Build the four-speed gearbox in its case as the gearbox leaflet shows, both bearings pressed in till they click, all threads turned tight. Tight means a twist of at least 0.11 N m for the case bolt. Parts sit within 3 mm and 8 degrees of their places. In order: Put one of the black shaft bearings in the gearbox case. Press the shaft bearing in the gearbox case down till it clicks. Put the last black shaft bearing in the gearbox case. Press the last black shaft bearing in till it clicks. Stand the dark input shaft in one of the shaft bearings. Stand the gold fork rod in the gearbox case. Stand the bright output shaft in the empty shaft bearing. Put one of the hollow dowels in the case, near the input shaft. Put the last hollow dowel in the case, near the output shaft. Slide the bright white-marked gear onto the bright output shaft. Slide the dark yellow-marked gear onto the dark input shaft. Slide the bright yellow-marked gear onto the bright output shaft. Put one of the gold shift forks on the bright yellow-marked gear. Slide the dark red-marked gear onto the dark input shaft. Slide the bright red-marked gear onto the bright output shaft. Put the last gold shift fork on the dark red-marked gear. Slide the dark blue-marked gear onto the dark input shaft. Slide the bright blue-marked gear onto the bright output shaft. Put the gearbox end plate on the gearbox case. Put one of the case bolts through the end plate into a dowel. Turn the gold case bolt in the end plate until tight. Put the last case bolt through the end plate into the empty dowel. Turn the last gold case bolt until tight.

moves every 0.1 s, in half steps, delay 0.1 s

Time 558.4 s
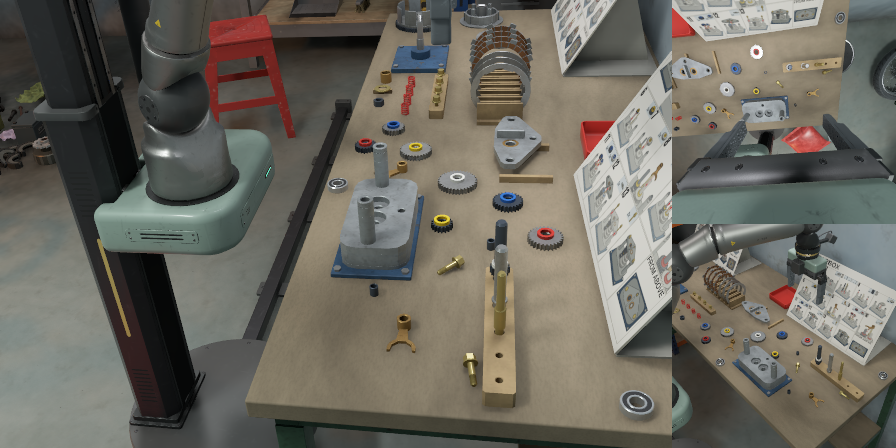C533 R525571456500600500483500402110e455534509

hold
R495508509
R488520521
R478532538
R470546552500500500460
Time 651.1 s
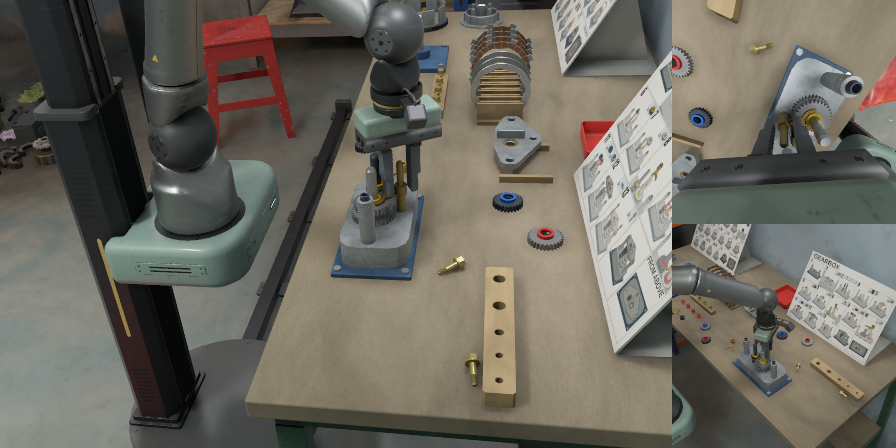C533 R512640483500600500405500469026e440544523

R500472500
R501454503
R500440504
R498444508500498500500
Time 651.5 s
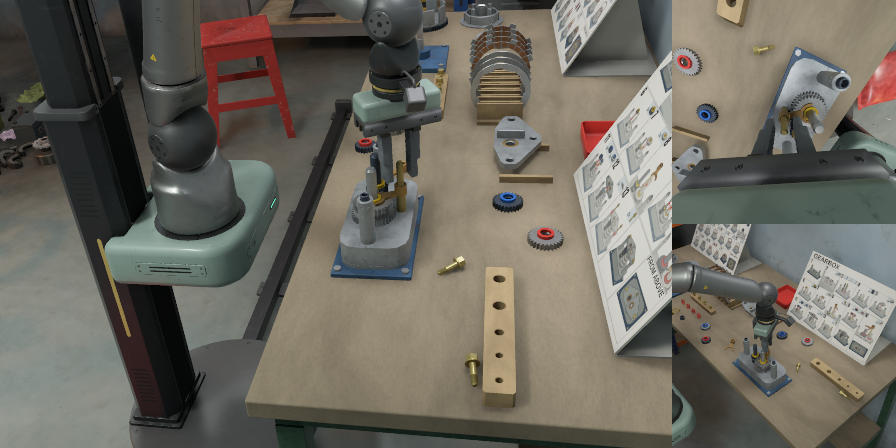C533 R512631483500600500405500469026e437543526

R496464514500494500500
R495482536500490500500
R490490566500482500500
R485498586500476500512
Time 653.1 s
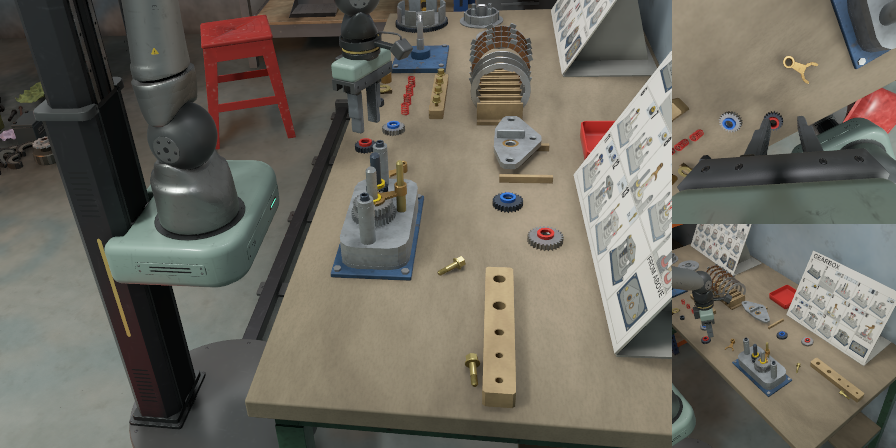C533 R500646551500600499443499418038e423541540

R495516532503492499500
R497508517500496500500
R499502506
R499500502
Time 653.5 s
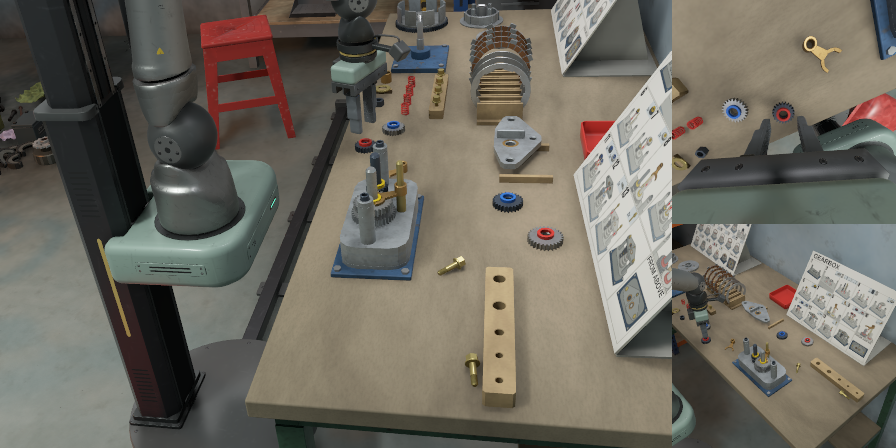C533 R499649555500600499447500415038e425541540

hold
hold
R503524499
R503546499
R503542499
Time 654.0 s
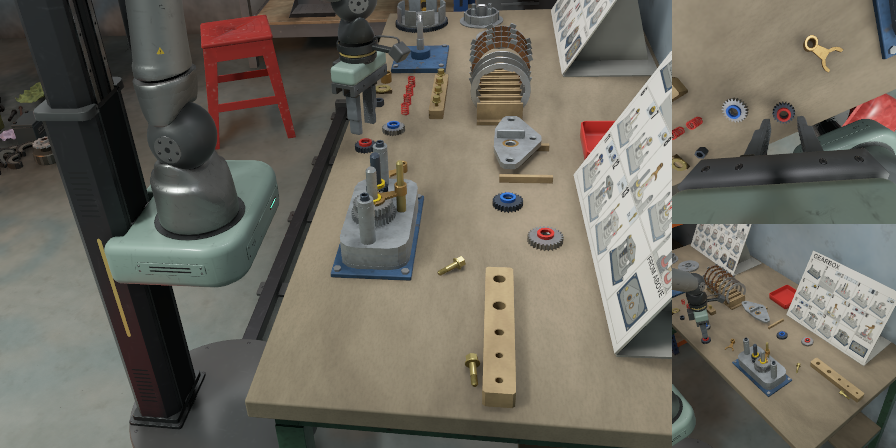C533 R500652555500600500447500415038e429542539

R498524499
R500512500
hold
hold
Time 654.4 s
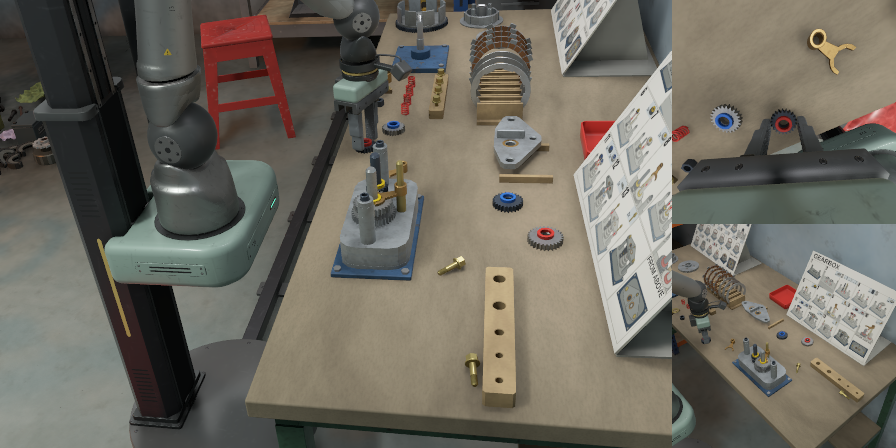C533 R500657555500600500447500415038e432542538

R500498500500500500462
hold
R500500500
hold
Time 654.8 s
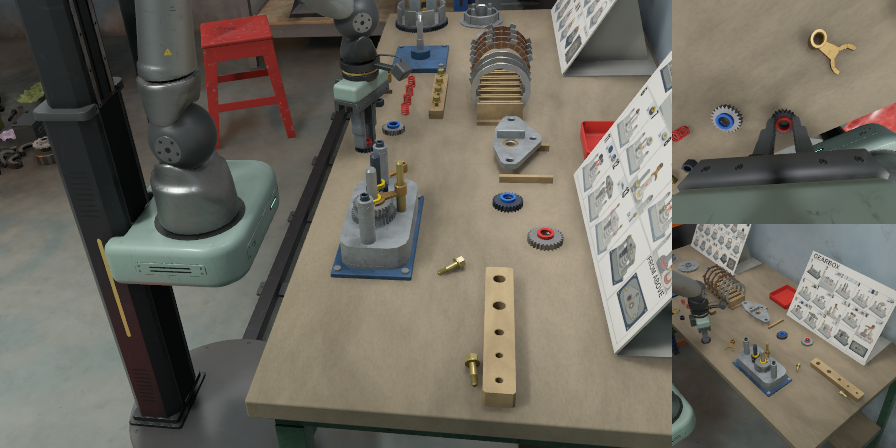C533 R500657555500600500447500415023e431542538

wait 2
R499484497
R501466491
R501458478502502501500
R503456463502506501500
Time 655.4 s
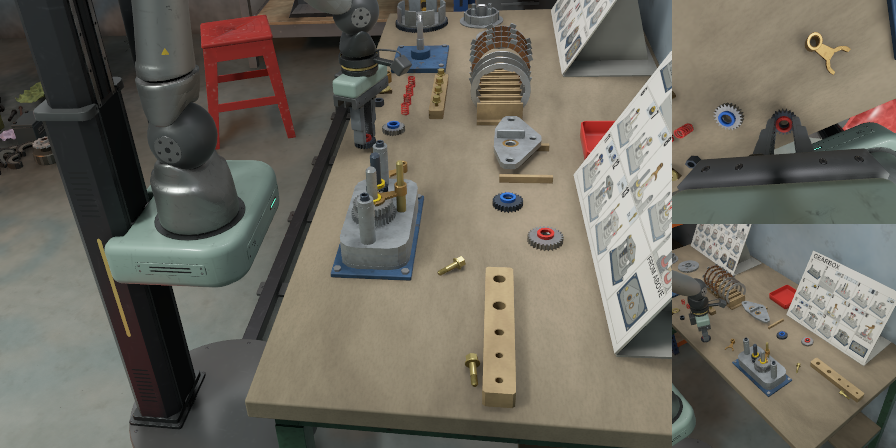C533 R500652554500600500447500415023e426542539

R503454439500510500500e463500516
R504450421498512499500
R506448413500514500500
R506446413500514500500
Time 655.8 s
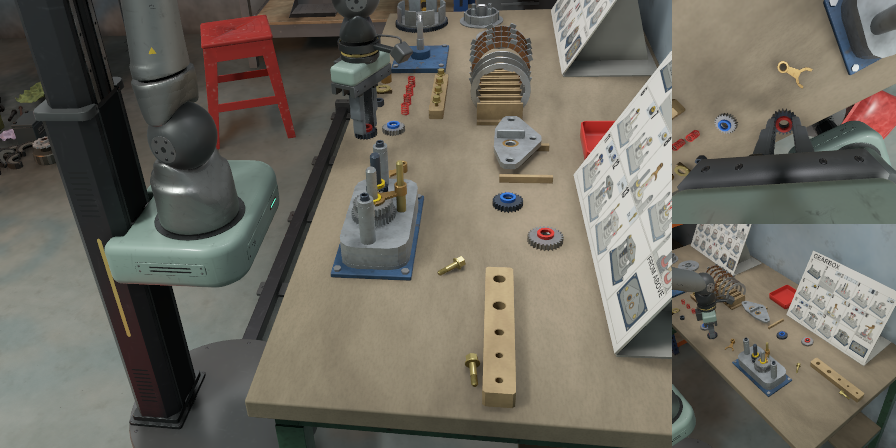C533 R500642539500600501440501420023e419542542

R505448411499514502500
R505448411497512501500
R505450411498512499500
R505452411500514500500
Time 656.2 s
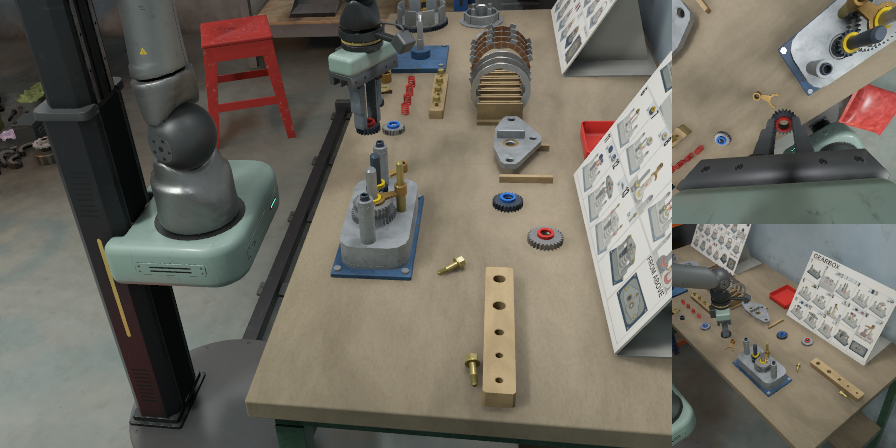C533 R502630519500600500432500426023e419542541

R507464405499516502500
R508478403499516502500
R505490415500512500500
R504498433498510499500
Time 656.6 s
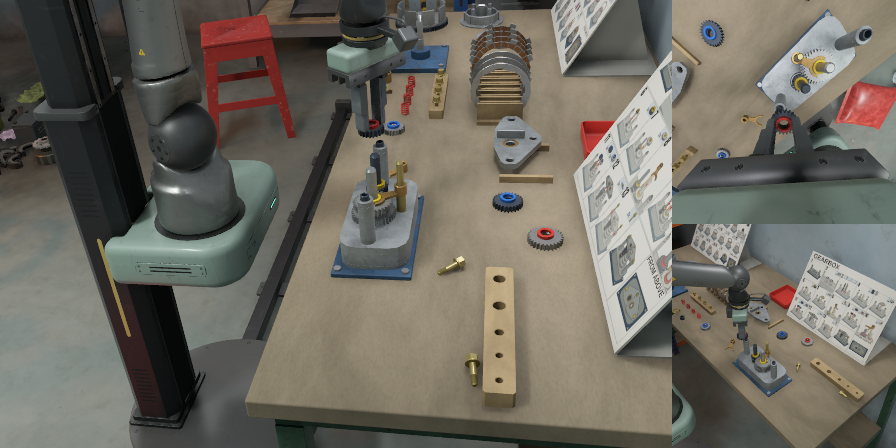C533 R503623499500600501424500435023e425541536

R503500455498508499500
R502500473
R500502488
R500502496
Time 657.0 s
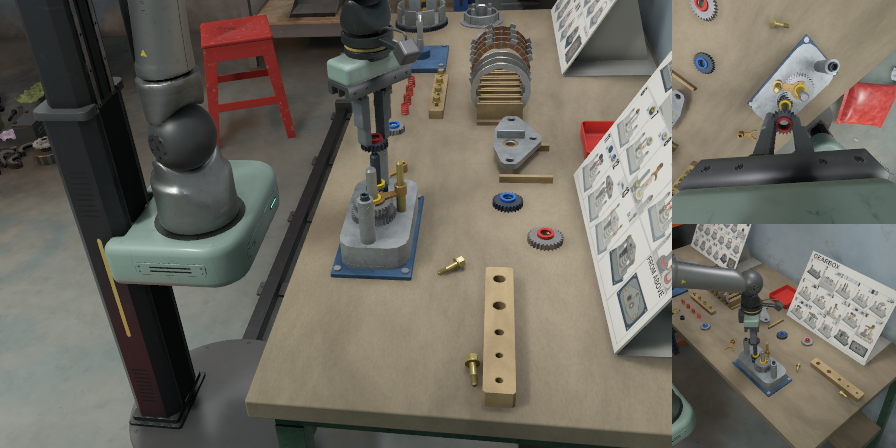C533 R503623490500600500422500438023e427542534

hold
R500498500500502500500
hold
hold
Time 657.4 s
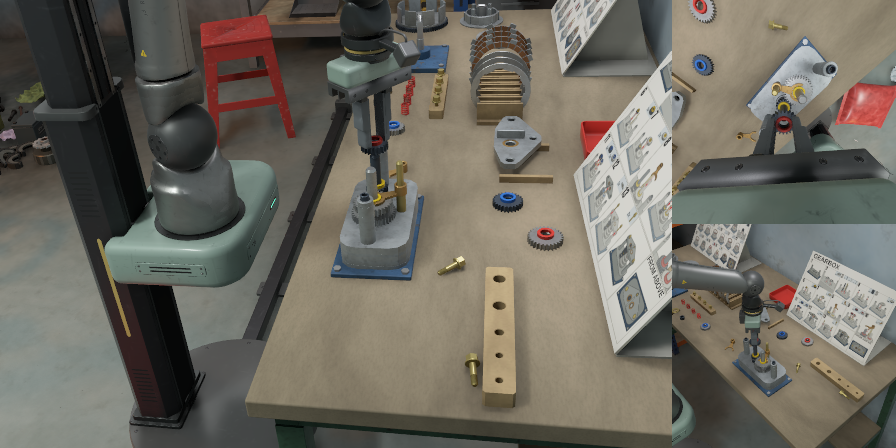C533 R503623489500600500421500439023e428542533

R501506503
R501514503
R499520502
R499524502
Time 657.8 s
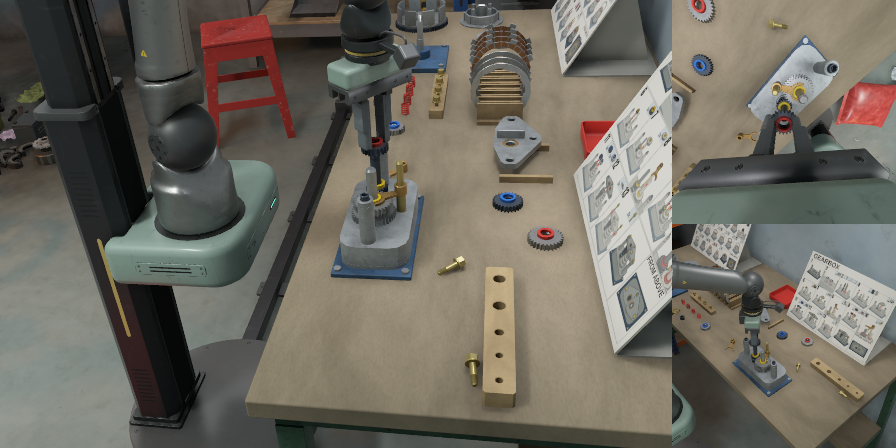C533 R503625490500600500421500439023e428542533

R500526500
R500528500
R500530500
R500532500
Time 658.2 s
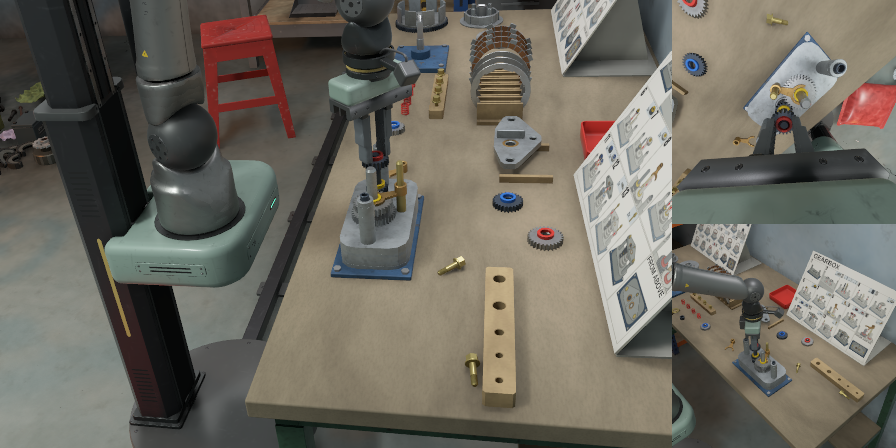C533 R503631490500600500421500439023e430542532

R500530500
R500524500
R500512500
hold
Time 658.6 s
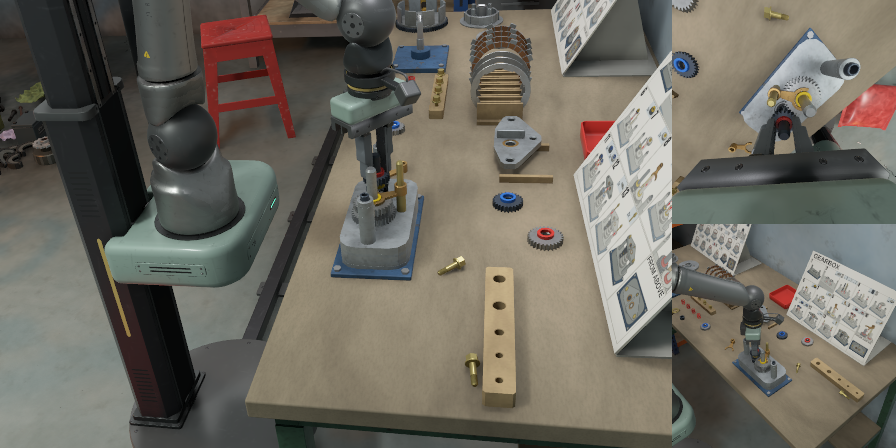C533 R503637490500600500421500439023e431542531

hold
R500500500500500500510
R500500500500500500509
hold
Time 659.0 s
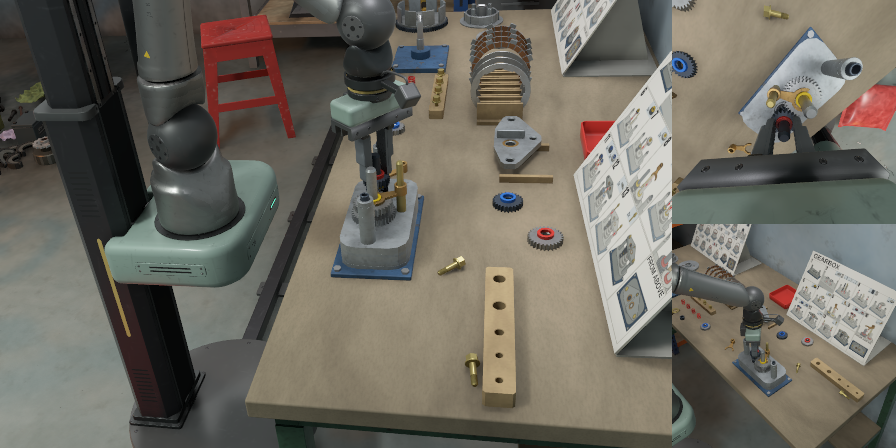C533 R503637490500600500421500439032e431542531

hold
R500492500
R500474500
R503458499
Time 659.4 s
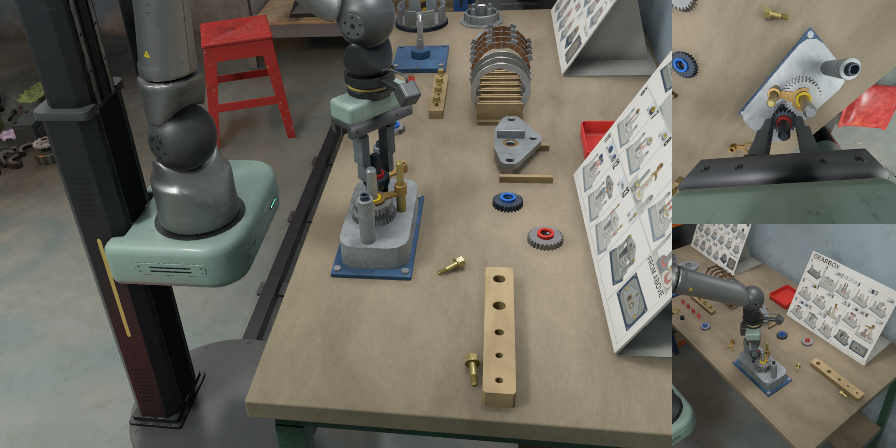C533 R503635490500600500421500439032e430542531

R505450499
R511458497
R519472495
R541486489
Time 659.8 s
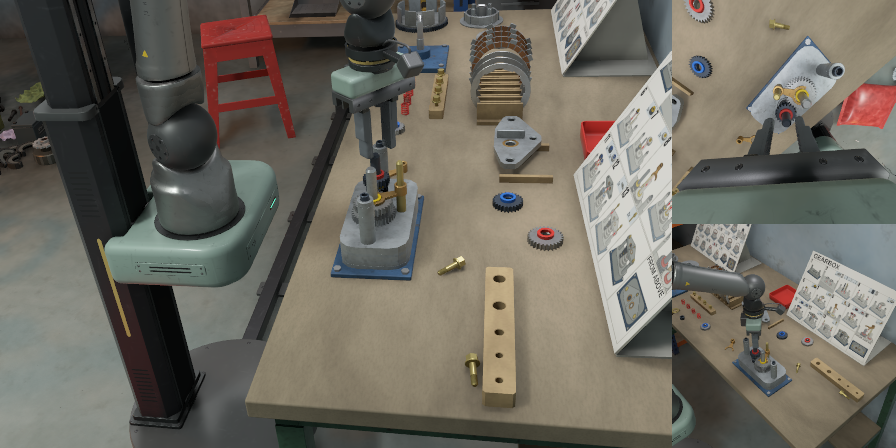C533 R506626489500600500421500439032e430542532

R568496482
R586508476500500500506
R589518473
R588530475
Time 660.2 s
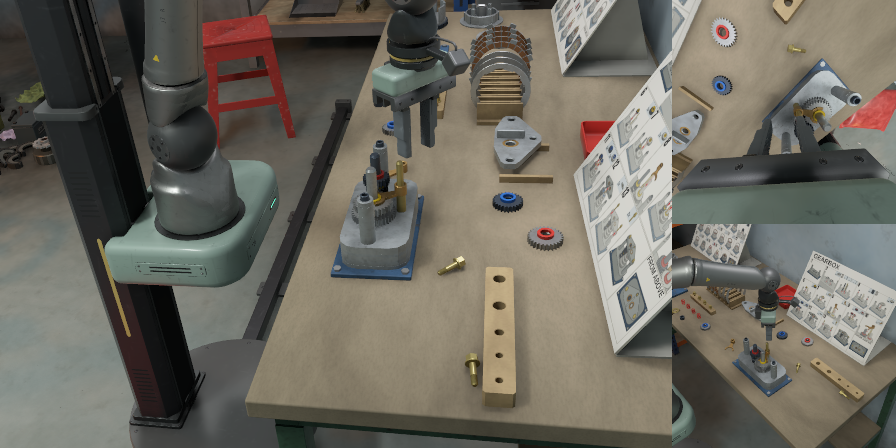C533 R523627484500600500421500439038e444545522

R586542478
R585548477e572536452
R583548476
R581548475
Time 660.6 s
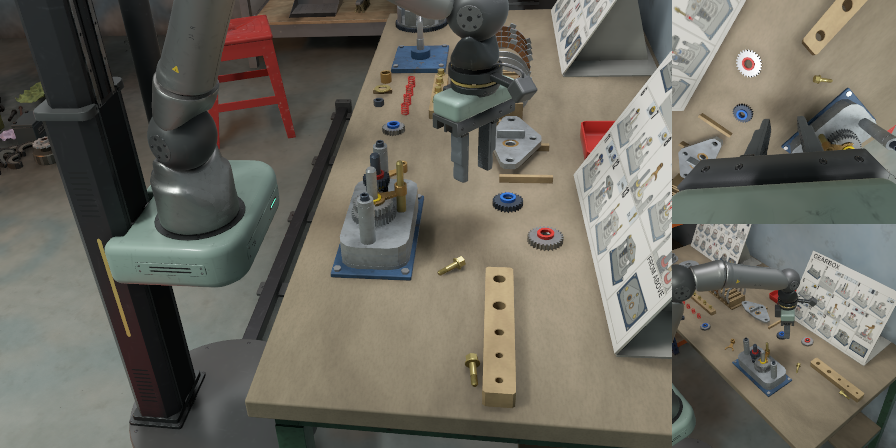C533 R542637479500600500421500439038e461553511

R582548478
R575546479
R561538482
R545526487
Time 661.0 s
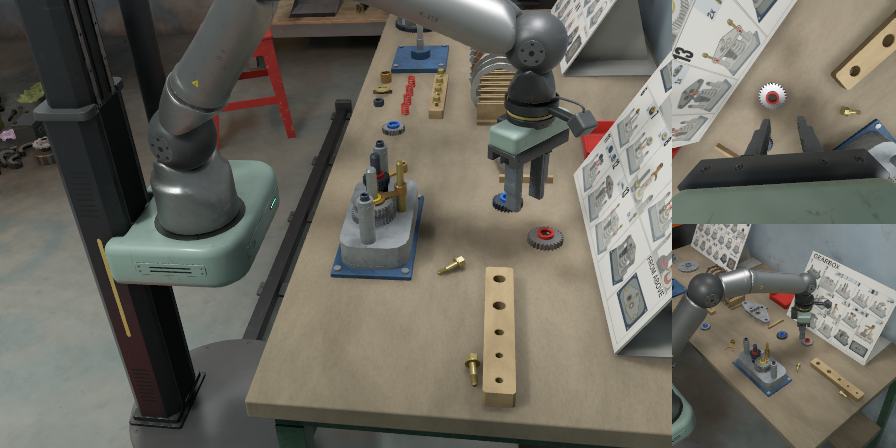C533 R558646475499600500421500439038e476564505

R530516492
R516510496
hold
hold
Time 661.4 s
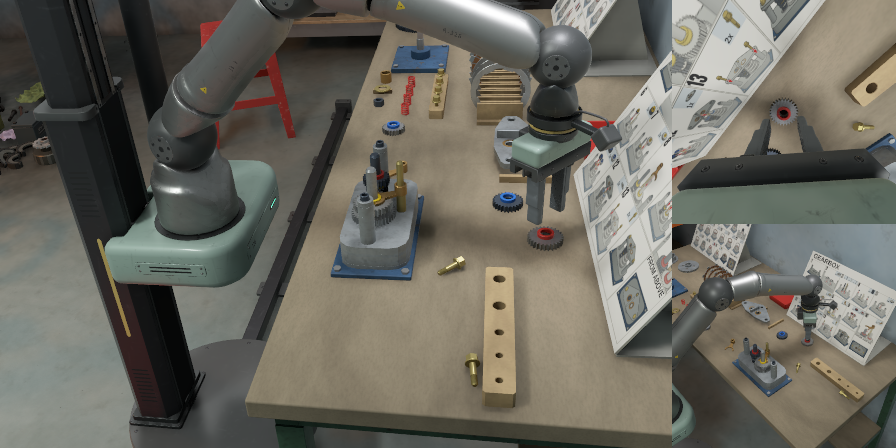C533 R562649473500600500421500439038e480568503

R500498500
hold
R500512500
R503538499
R503546499
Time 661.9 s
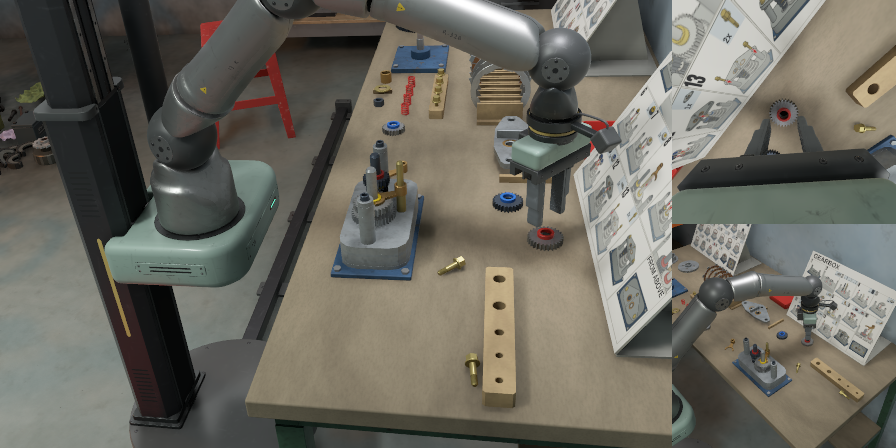C533 R563652473500600500421500439038e481569503

R500534500
R500516500
hold
hold
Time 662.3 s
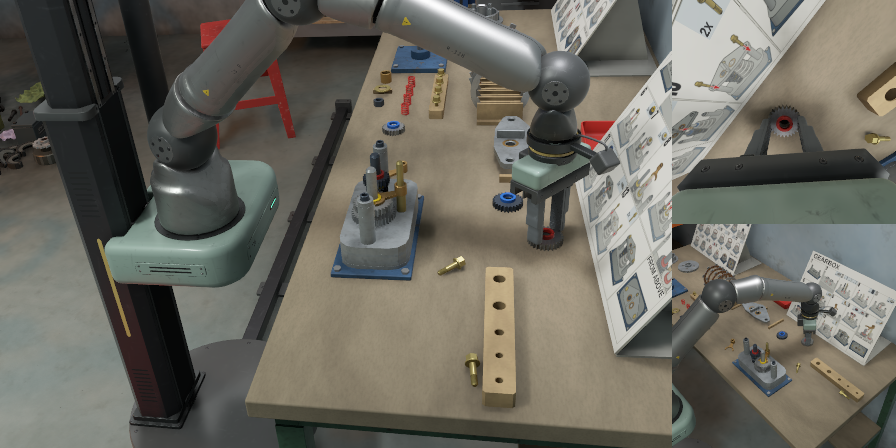C533 R563657473500600500421500439038e482570502

R500500500500498500462
hold
R500500500500500500500
hold
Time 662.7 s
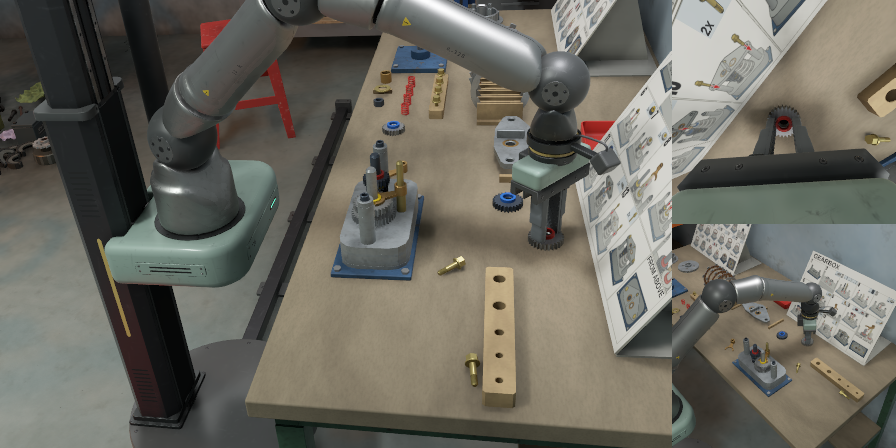C533 R563657473500600500421500438023e482570502

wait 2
R498484499
R491466499
R478456501
R466454503
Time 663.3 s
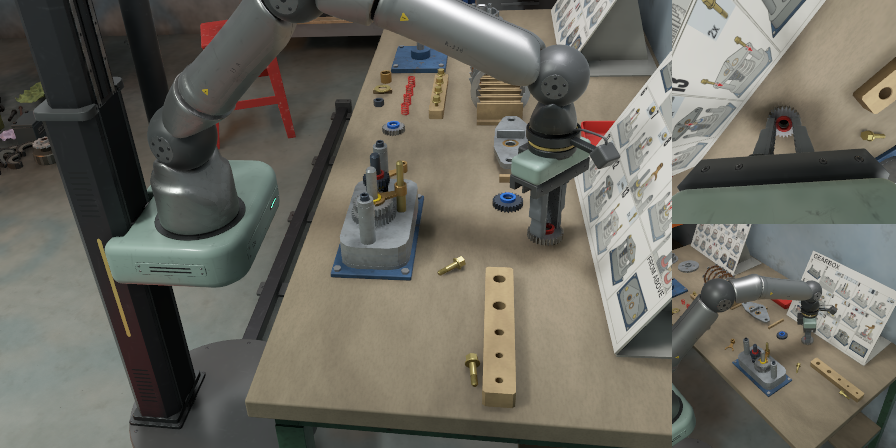C533 R561652473500600500421500438023e479567503

R443450506
R426446508
R419444508
R419446508
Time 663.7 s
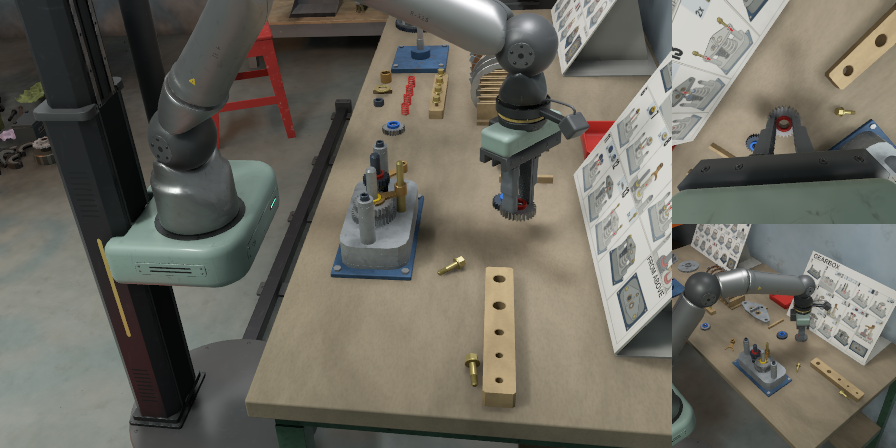C533 R548641475501600500421500438023e465556509

R417446507
R415446506
R416446509
R416448509
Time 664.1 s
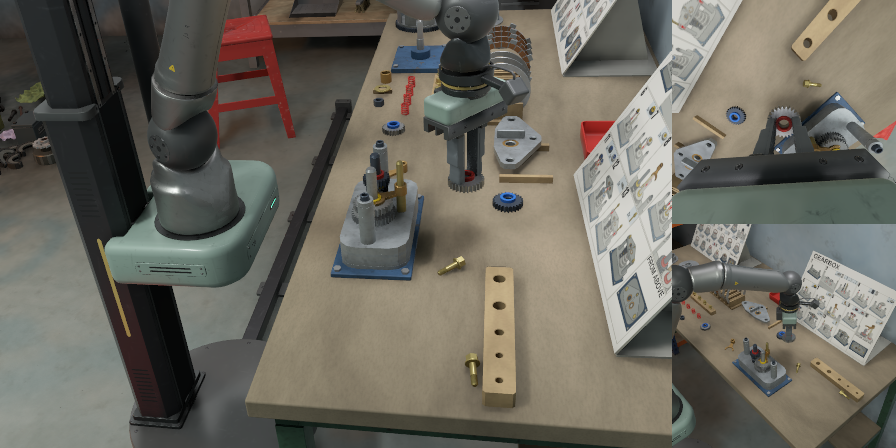C533 R529630477501600500421500438023e449547517

R411462506
R408478507
R419490508
R436498507
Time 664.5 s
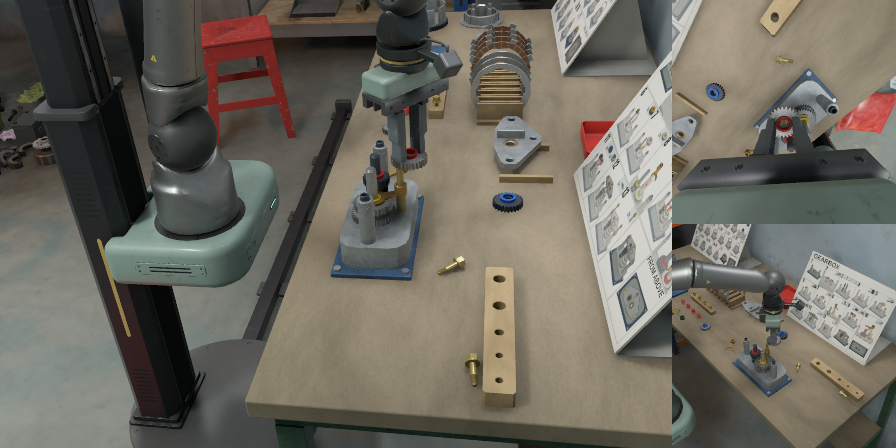C533 R510623479501600500421500438023e434543527

R456502504
R473502503
R488500500
hold
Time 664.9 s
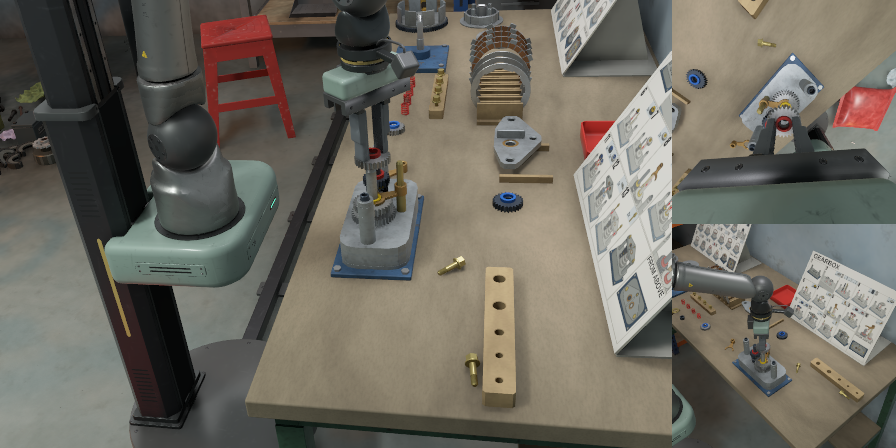C533 R501623479500600500421500438023e430542530

R500500500
hold
R500500500
R500506500
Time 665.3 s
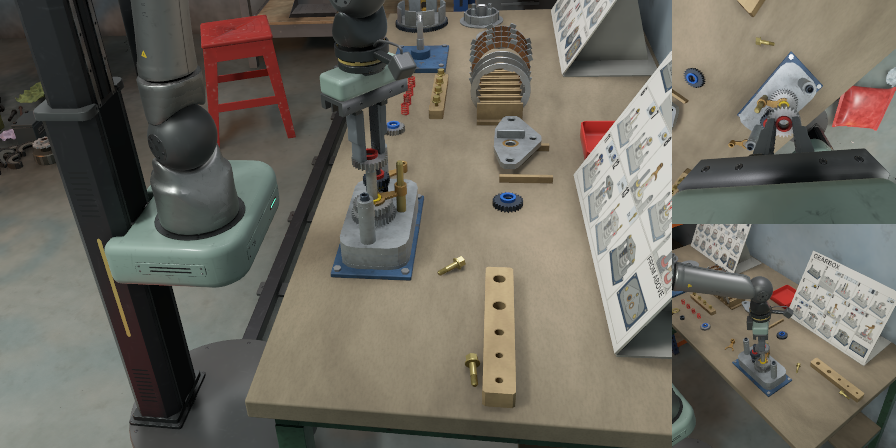C533 R501623479500600500421500438023e430542530

R500512500
R500518500
R500522500
R500526500
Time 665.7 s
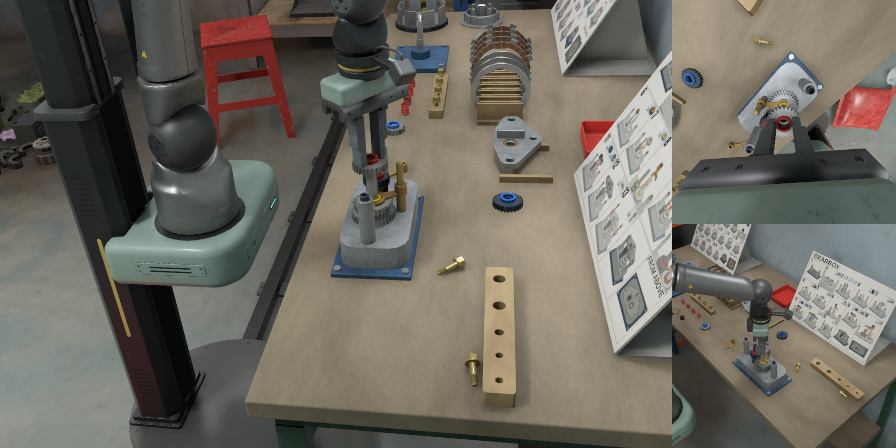C533 R501626479500600500421500438023e431542530

R500528500
R500532500
R500534500
R500528500
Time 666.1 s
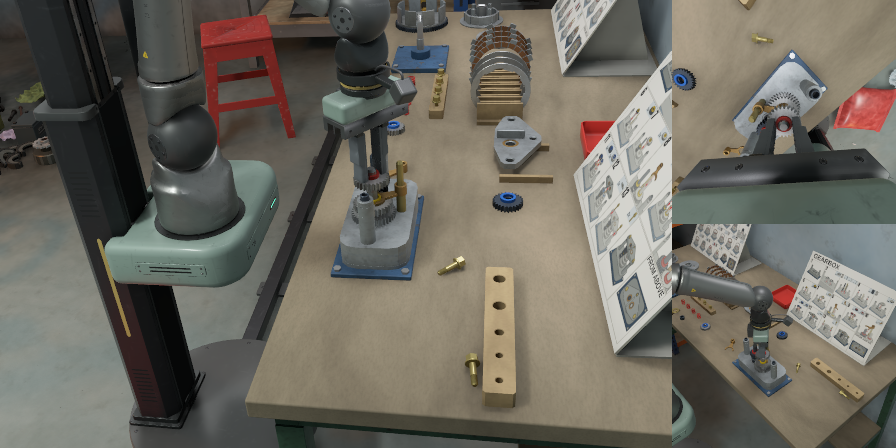C533 R501633479500600500421500438023e433542528

R500522500
R500512500
hold
hold
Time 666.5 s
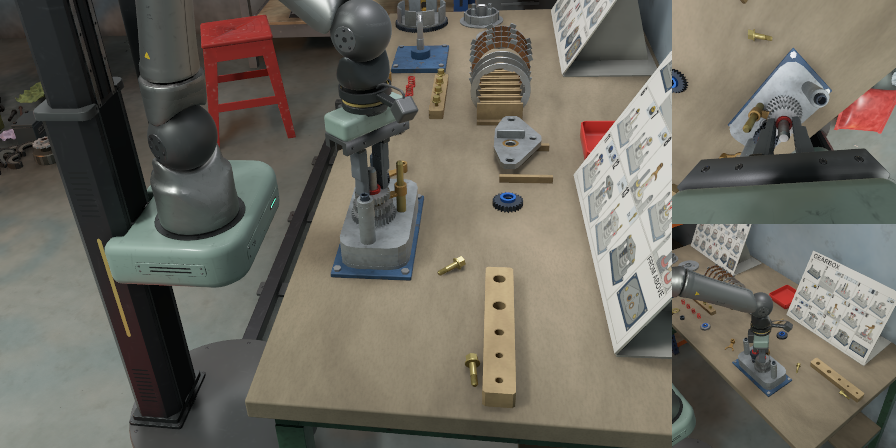C533 R501637479500600500421500438023e433542527

R500500500500500500510
R500500500500500500509
hold
hold
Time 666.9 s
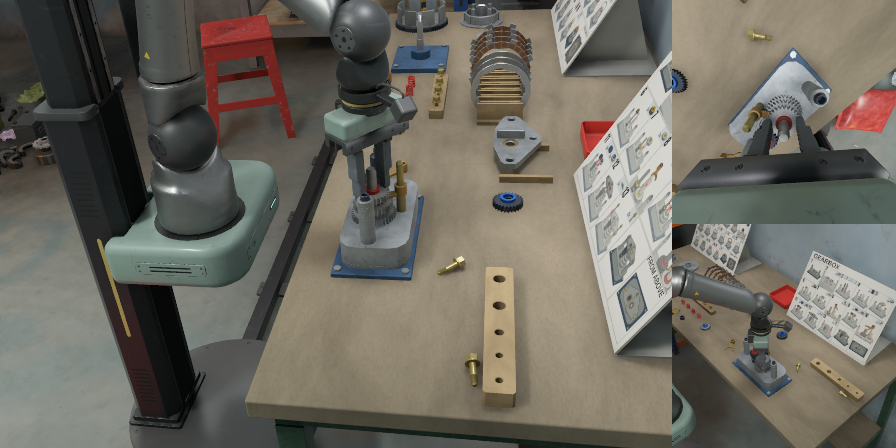C533 R501637479500600500421500438032e433542527

R500492500
R500474500
R501458503
R501448505
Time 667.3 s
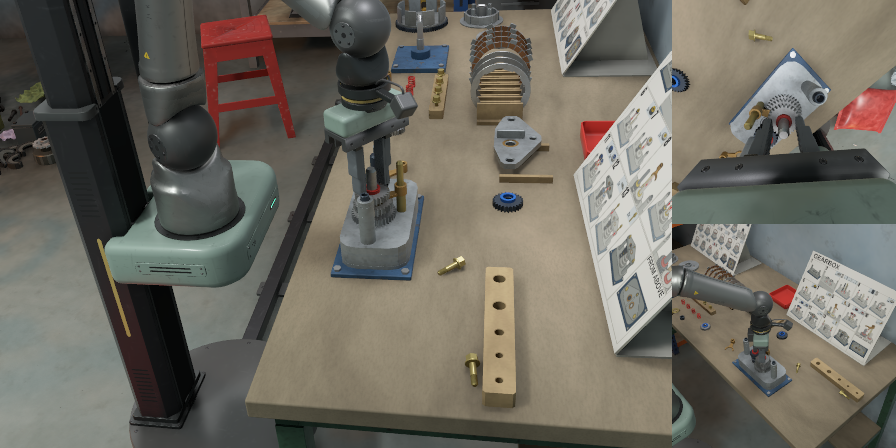C533 R501633480500600500421500438032e432542529

R503454511500496500500
R504472516500494500500
R509486533500488500500
R515494557500478500500
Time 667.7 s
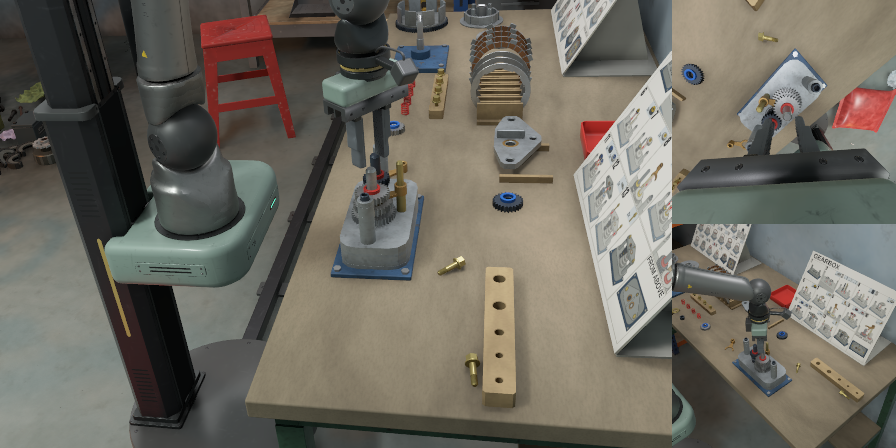C533 R502625483500600500424500435032e429542532

R519500578500470500500
R520504585500466500500
R522508586500466500500
R522514586500468500500
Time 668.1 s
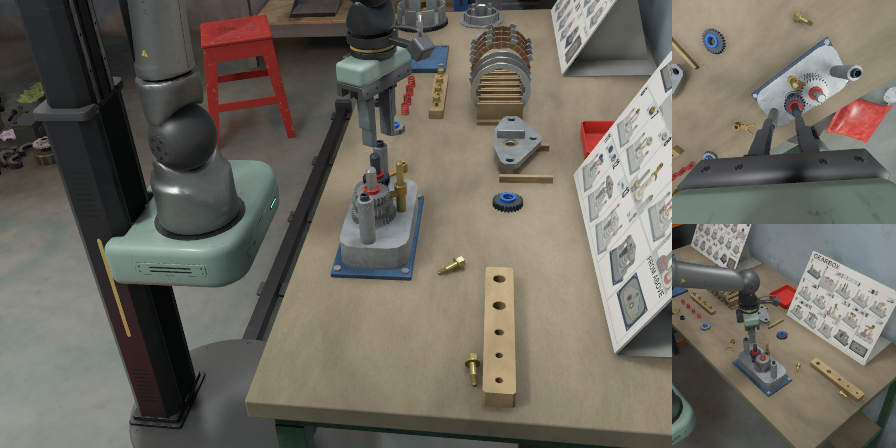C533 R506625500500600500441500419032e427542535

R519526583500470500500
R519544576500470500500
R518560568502472501500
R517568566502474501500
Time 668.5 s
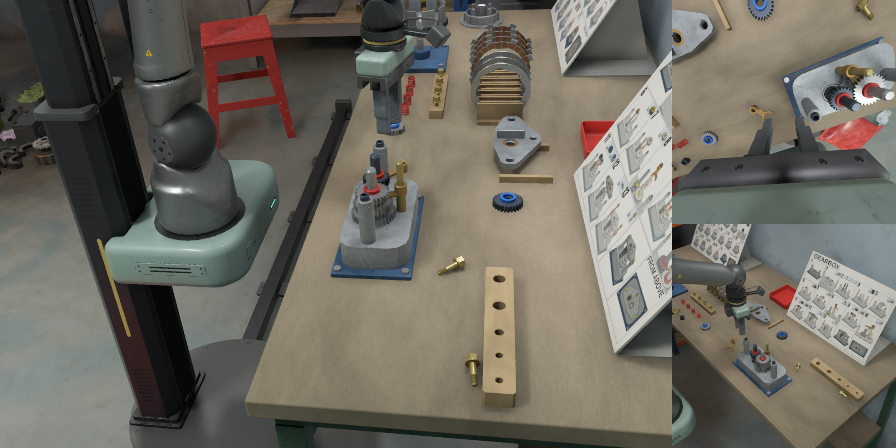C533 R511633517500600499461499408032e429542535

R514564559501478498500
R512554551501482498500
R508540537500486500500
R506526522500492500500
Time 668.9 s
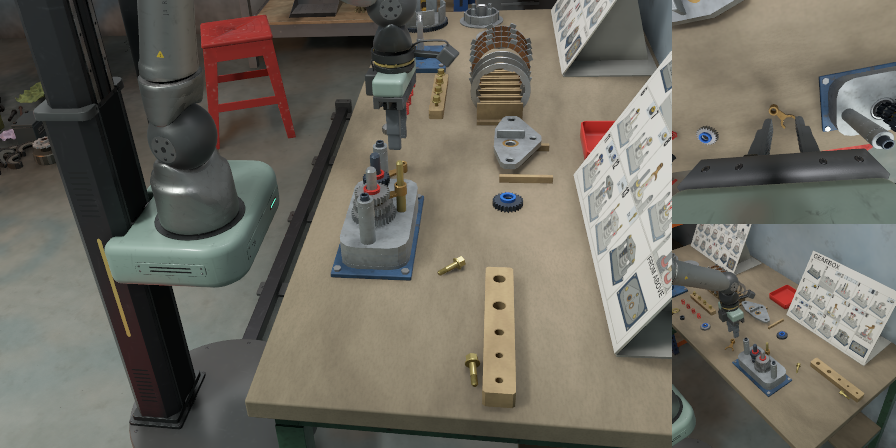C533 R514646530500600500476500403032e436542533

R502512513501496498500
R501504505
hold
hold
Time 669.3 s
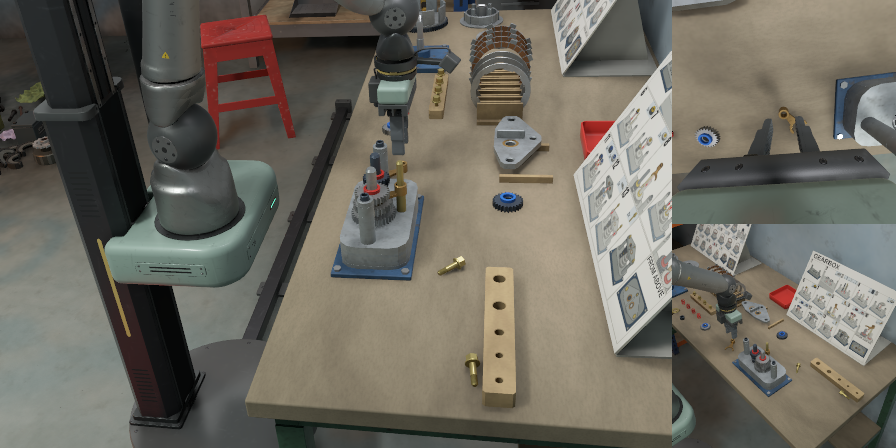C533 R515649532501600500479500402032e437543533

R501524498
R504548498
R504548500
R502532501
